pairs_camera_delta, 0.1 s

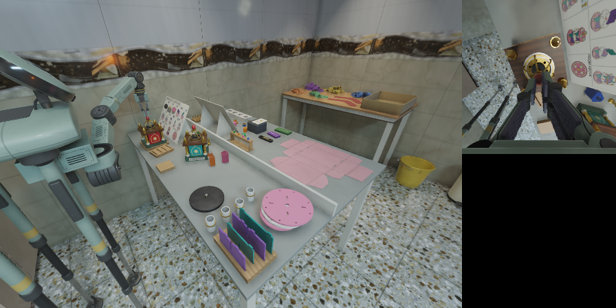R -599 -283 1362, 5 86 51, 93 -23 30, 9. Base. Camera 663, -4 -86 -51

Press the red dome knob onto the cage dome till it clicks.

position x=+0 y=+3 z=+2 grip=+1 | base forward=+0 left=+0 turn_left=+0.0
